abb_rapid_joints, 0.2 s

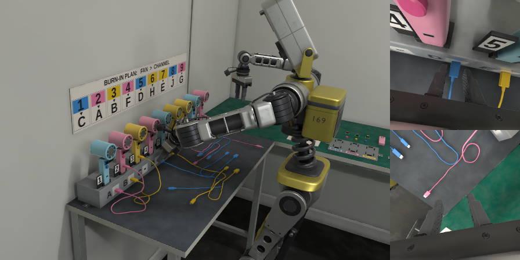R joints 88 73 -83 106 92 -95 -23, 405 -359 233, -1 1 -100, 83 -55 -1, 42. L joints 67 34 -94 90 39 -62 74, 549 143 49, 52 1 -86, 3 -100 0, 29. Torso joints 461. Base. Camera -254 1376 808, 43 -82 -39, -87 -49 6
T_ROB_R: MoveAbsJ [88.4,73.0,-83.0,106.3,91.6,-95.5,-23.2], vmax, fine, tool0;
T_ROB_R: g_MoveTo 42.4;
T_ROB_L: MoveAbsJ [67.2,33.5,-93.9,90.4,39.1,-61.9,74.0], vmax, fine, tool0;
T_ROB_L: g_MoveTo 28.8;
Set_torso [461.1];
Set_base [0.0,0.0,0.0];

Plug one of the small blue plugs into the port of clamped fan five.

T_ROB_R: MoveAbsJ [88.4,73.1,-83.0,106.3,91.6,-95.5,-23.2], vmax, fine, tool0;
T_ROB_L: MoveAbsJ [68.2,36.1,-93.0,96.3,39.3,-65.9,76.0], vmax, fine, tool0;
